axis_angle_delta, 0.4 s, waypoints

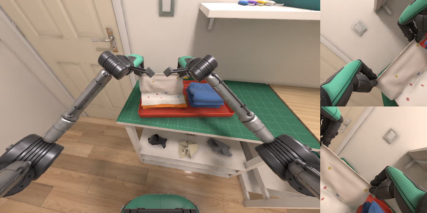R 655 -101 175, 47 0 -88, 87 12 47, 0, tips 14 41 124, 22 50 126, 5 48 125, -13 47 122, -28 49 109. L 644 96 184, 46 0 -89, -86 22 -45, 0, tips 15 -45 124, 22 -52 126, 5 -49 125, -13 -47 122, -27 -49 109. Base. Head 0 36. Camera 170 0 456, 68 0 -73, 0 -100 0

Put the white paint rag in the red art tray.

right position: -6.7 -1.1 -5.0; rotation: -0.03 1.00 -0.01 3.9; thumb: 0.5 3.1 -1.6; index: -0.3 -1.9 -0.9; middle: 0.0 -0.8 -0.4; ring: 0.0 0.0 0.0; little: 0.0 0.0 0.0
left position: -6.8 -1.1 -5.0; rotation: 0.01 1.00 0.01 3.9; thumb: 0.5 -2.9 -1.5; index: -0.3 2.0 -0.9; middle: 0.0 0.7 -0.4; ring: 0.0 -0.1 0.0; little: 0.0 0.0 0.0
base: 0.0 0.0 0.0
